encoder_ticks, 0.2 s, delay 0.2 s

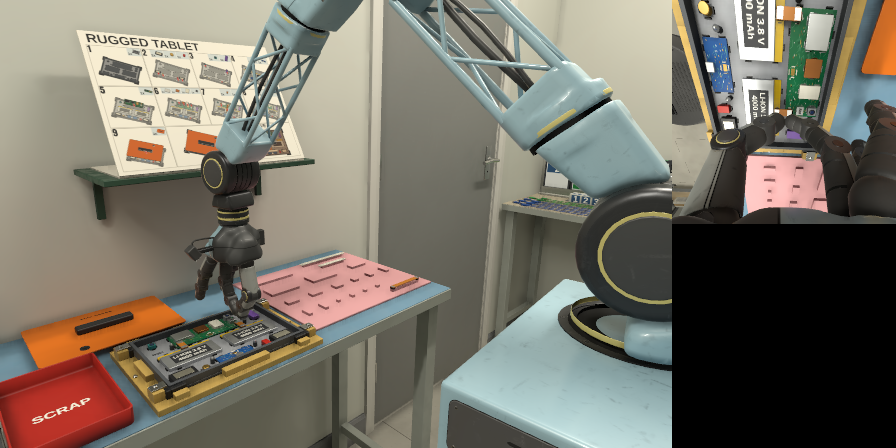R joints -8 39 -2 104 2 37 10, 717 80 64, 0 0 -100, 100 -8 0, 0, tips 0 -11 175, 30 109 168, 0 11 177, -30 111 167. Torso joints 478. Base. Camera -9 570 461, 66 -71 -25, -73 -68 0
1956,2490,2030,3228,2066,2474,2164,0,0,-11,175,30,109,168,0,11,177,-30,111,167,478,0,0,2048

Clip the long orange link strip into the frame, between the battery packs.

1978,2471,2038,3238,2057,2483,2124,24,0,-26,176,30,125,157,0,24,178,-30,125,157,478,0,0,2048
